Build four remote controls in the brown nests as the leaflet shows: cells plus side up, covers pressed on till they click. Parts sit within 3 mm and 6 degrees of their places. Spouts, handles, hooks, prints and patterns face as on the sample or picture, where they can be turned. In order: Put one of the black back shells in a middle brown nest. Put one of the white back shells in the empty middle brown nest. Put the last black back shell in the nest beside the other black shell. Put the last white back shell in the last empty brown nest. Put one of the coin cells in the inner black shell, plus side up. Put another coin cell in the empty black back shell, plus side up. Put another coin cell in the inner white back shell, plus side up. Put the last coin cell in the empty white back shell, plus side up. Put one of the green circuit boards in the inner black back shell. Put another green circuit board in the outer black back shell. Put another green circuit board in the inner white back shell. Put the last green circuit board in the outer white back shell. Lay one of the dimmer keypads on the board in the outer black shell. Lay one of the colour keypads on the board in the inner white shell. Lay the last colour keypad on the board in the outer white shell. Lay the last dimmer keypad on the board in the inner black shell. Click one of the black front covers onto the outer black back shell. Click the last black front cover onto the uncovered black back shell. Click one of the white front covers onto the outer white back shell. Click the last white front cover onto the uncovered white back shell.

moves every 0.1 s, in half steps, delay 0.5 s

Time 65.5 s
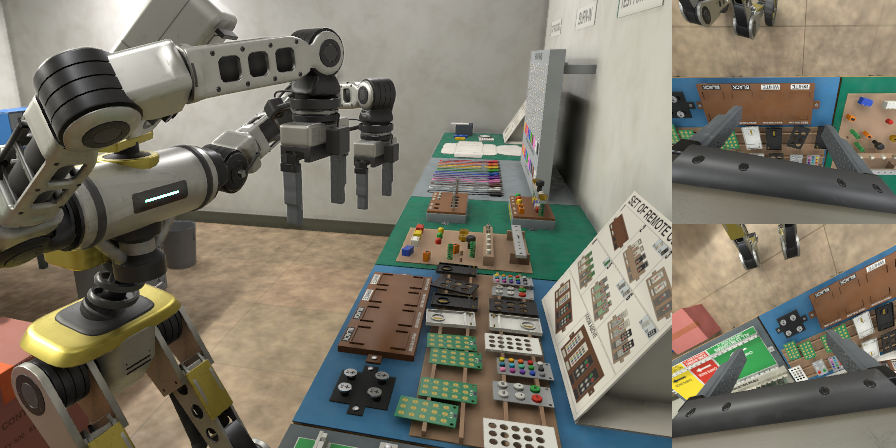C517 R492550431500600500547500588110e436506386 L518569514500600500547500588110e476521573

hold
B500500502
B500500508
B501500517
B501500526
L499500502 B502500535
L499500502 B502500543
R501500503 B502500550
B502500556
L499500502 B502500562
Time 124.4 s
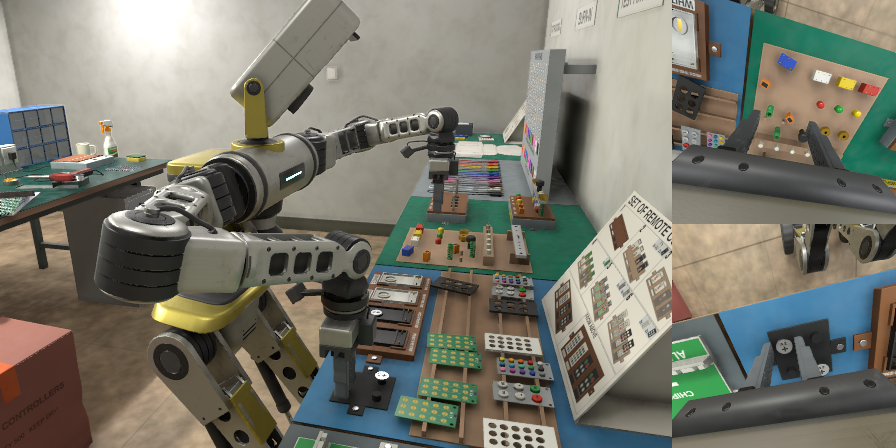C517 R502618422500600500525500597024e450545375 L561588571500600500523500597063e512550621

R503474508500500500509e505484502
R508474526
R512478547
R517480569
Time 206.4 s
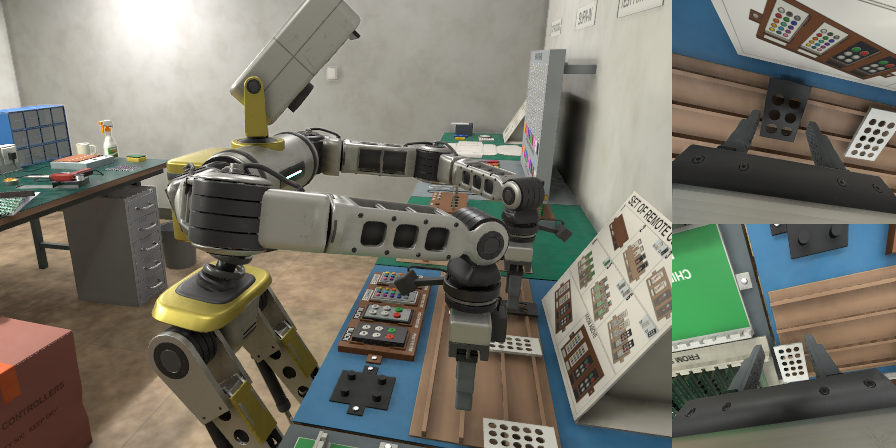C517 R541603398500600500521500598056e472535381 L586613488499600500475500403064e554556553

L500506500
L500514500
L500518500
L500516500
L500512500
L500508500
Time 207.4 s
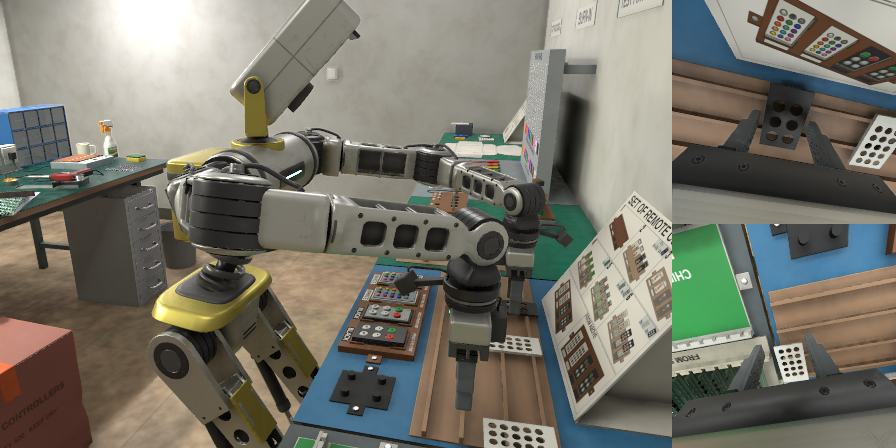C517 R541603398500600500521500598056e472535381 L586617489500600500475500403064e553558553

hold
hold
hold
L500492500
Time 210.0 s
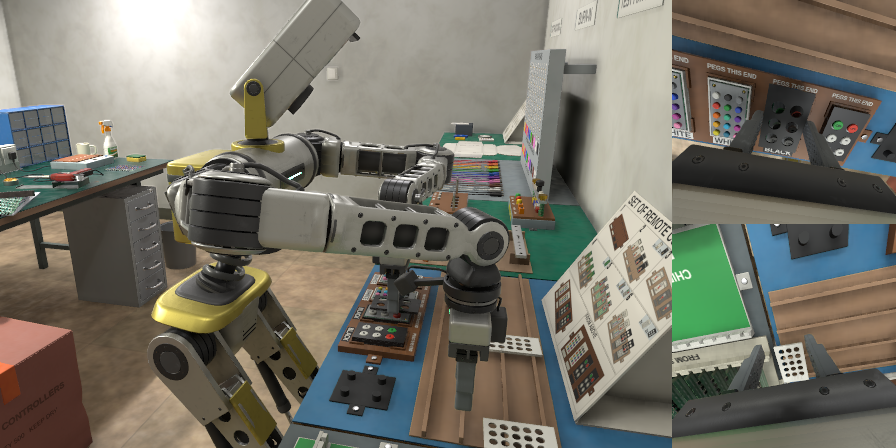C517 R541603398500600500521500598056e472535382 L525612481500600500475500403056e553557547

L500504500
L500506500
L500508500
L500508500
hold
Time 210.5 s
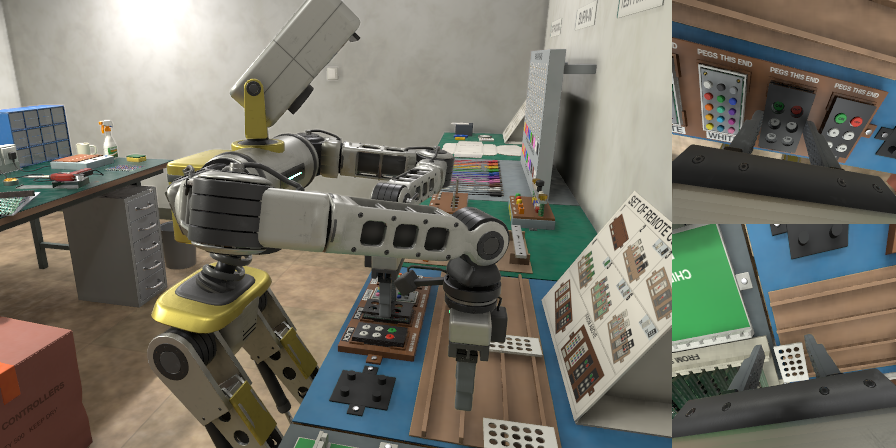C517 R541603398500600500521500598056e472535382 L523614481500600500475500403056e553558546

L500502500500500500506
hold
hold
L500494500
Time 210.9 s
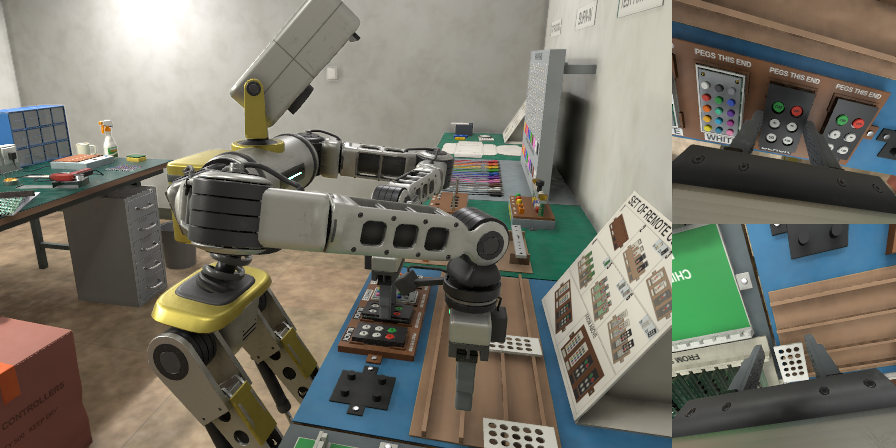C517 R541603398500600500521500598056e472535382 L523615481500600500475500403056e553559546

L500486500
hold
hold
hold
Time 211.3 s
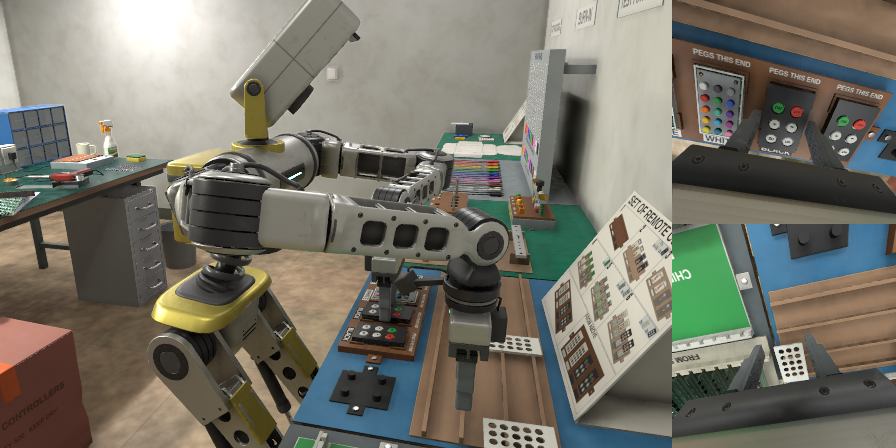C517 R541603398500600500521500598056e472535382 L523616481500600500475500403062e553559546

L500500500500500500483
hold
hold
hold
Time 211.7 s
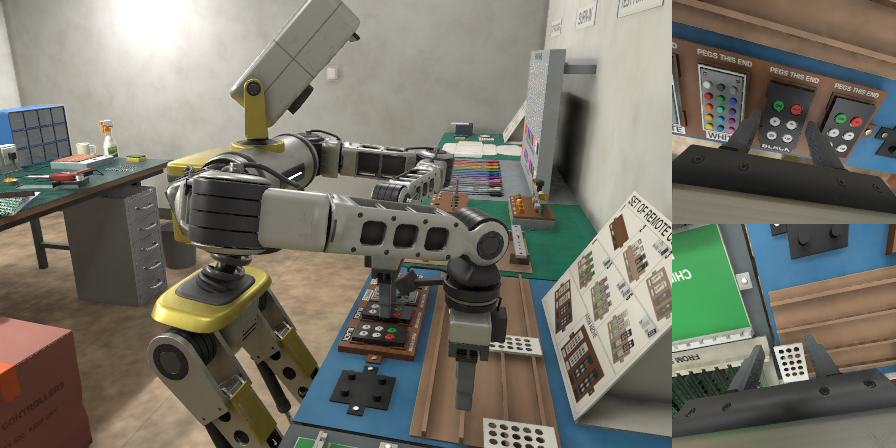C517 R541603398500600500521500598056e472535382 L523614481500600500475500403062e553558546

L500502500
L500508500
L500514500
L500518500
L500524500
L500530500
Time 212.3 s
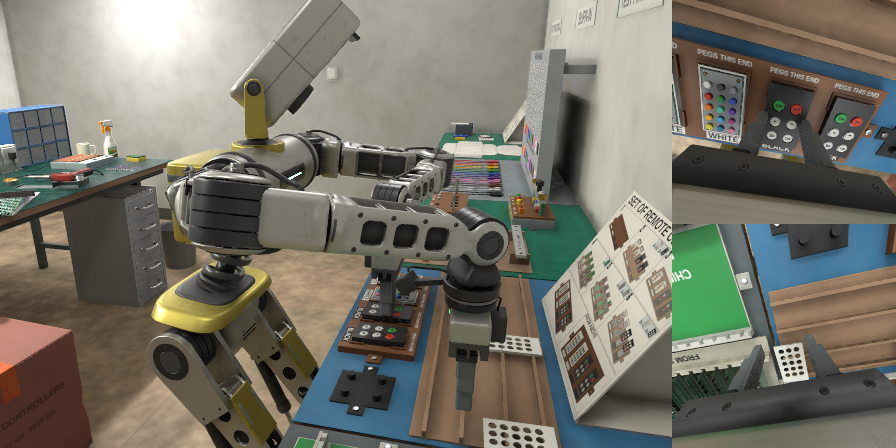C517 R541603398500600500521500598056e472535382 L523614481500600500475500403045e553558546

L500532500
hold
R501502498500500500500
hold
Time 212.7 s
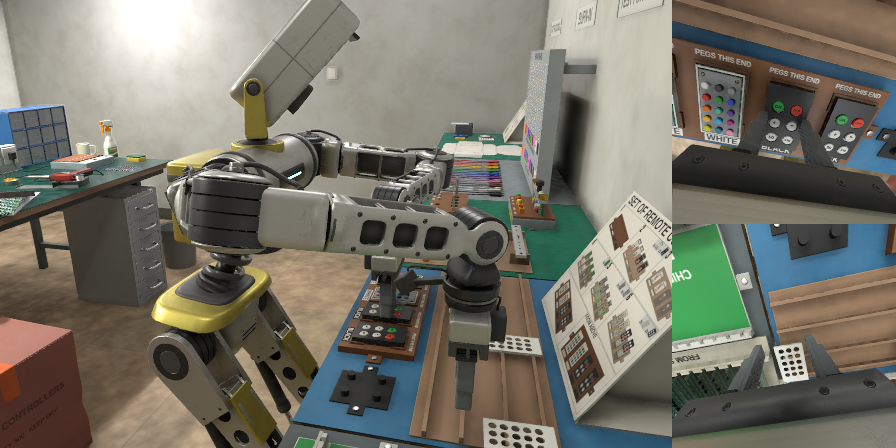C517 R541603398500600500521500598056e472535382 L523615481500600500475500403045e553559546

hold
L500522500
L500510500
L503498499
L508486497500500500519
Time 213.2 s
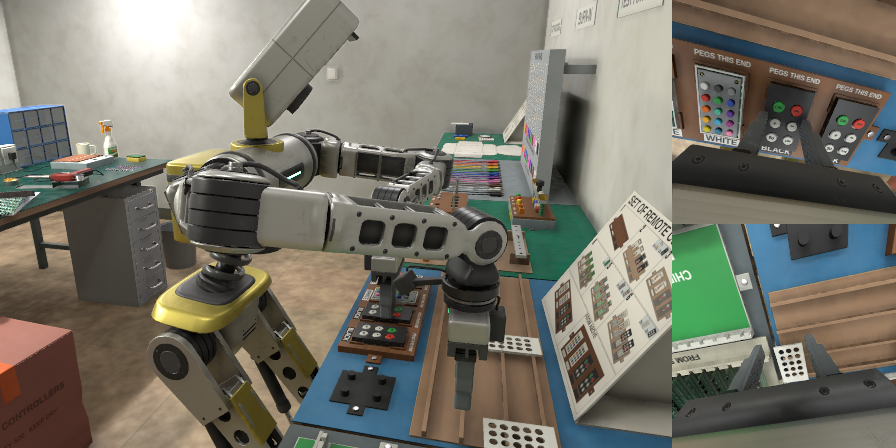C517 R541603398500600500521500598056e472535381 L523615481501600500475500403045e553559546

L523478488
L540476479
L559480467500498500500
L573484461
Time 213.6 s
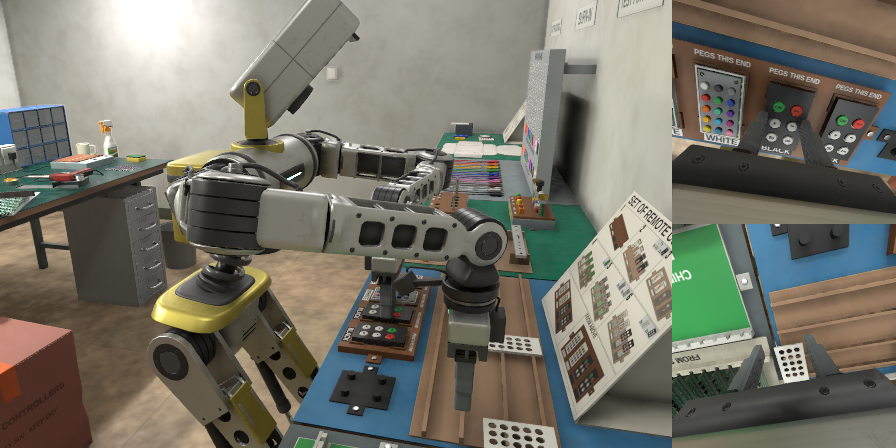C517 R541603398500600500521500598056e472535381 L523615481500600500475500403045e553559546

L582488456e497484477
L586492456
L589500455500498500500
L591506454
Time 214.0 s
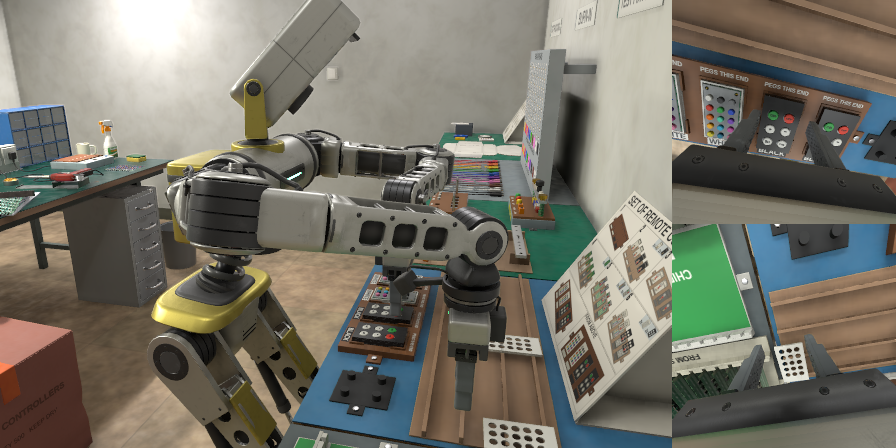C517 R541603398500600500521500598056e472535381 L529611477500600500476500403064e553557546

L593512450
L593518450499498497500
L584520455
L573518461
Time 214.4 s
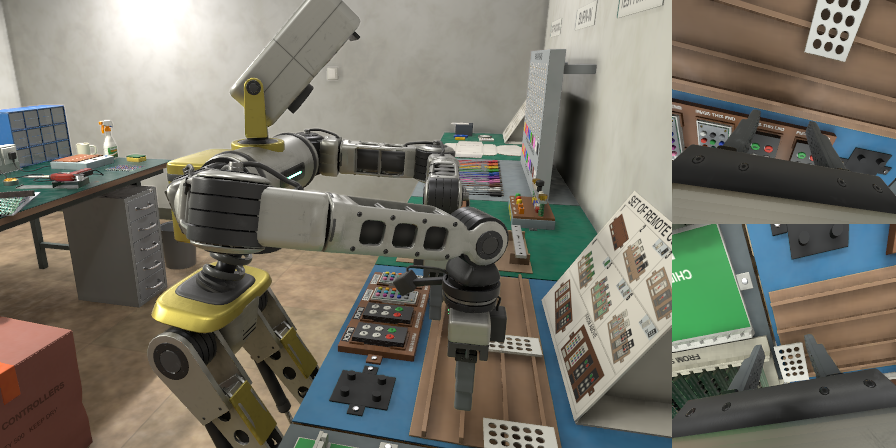C517 R541603398500600500521500598056e472535381 L547609468500600500476500403064e553554541

L549512474
L526508486
hold
hold
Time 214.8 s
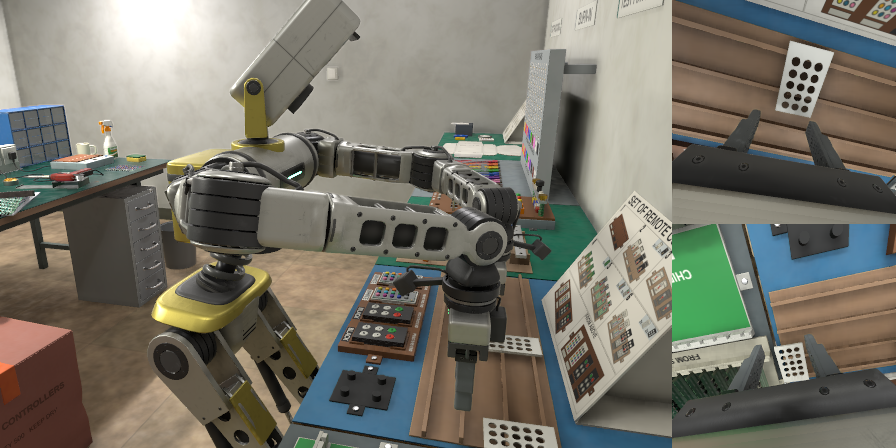C517 R541603398500600500521500598056e472535381 L566611458500600501478501402064e549555529

hold
hold
L500508500
L500514500
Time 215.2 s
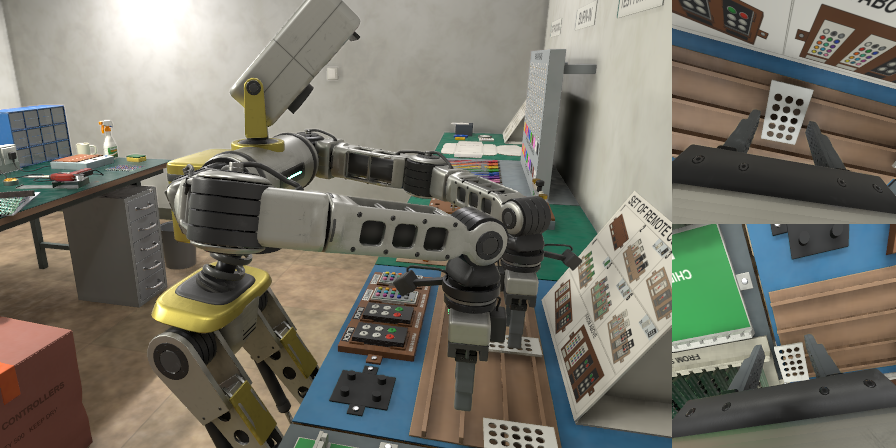C517 R541603398500600500521500598056e472535381 L575613453500600500478500402064e544556518

L500518500
L500518500
L500514500
hold
L500502500
